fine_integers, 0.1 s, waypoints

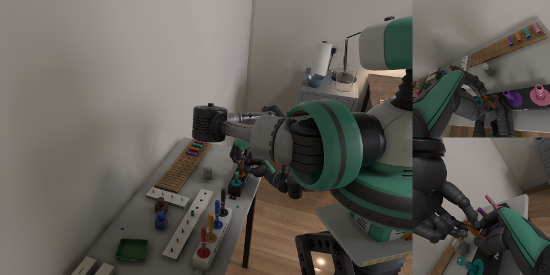R 457 200 73, 44 87 -21, 89 -45 1, 7, tips 16 36 124, 25 58 125, 6 58 125, -11 43 56, -22 42 51. L 458 202 110, -1 -1 -100, -22 -97 1, 20, tips 15 -29 124, 24 -65 125, 6 -65 125, -10 -41 66, -21 -39 60. Base. Camera -469 573 840, 82 -20 -54, -24 -97 0
45664,20011,7306,-17340,-10763,-14037,705,1641,3621,12418,2511,5830,12506,649,5823,12489,-1052,4313,5554,-2205,4152,5082,45751,20186,11047,31146,-3518,-77,2039,1490,-2920,12408,2404,-6450,12540,640,-6468,12539,-967,-4069,6583,-2145,-3929,5951,0,0,0

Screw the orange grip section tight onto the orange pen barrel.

45588,20041,7319,-17307,-10710,-14076,0,1814,6173,11325,2251,4765,12109,538,4447,11827,-1077,4347,5531,-2160,4148,5079,45690,20145,11000,31200,-2749,-80,2125,1469,-2925,12441,2420,-6441,12552,632,-6441,12553,-968,-4072,6596,-2124,-3936,5914,-12,8,-1
